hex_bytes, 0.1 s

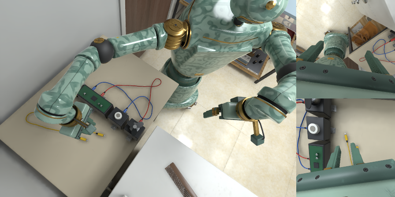R -153 629 121, 24 97 -7, -29 0 -96, 27. L 331 533 156, -2 99 14, -100 -2 3, 110. Base. Camera 775, 10 92 37, 99 -11 0

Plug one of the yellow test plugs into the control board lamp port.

7E17FE86D800800800C0D800800800800800800000800800800
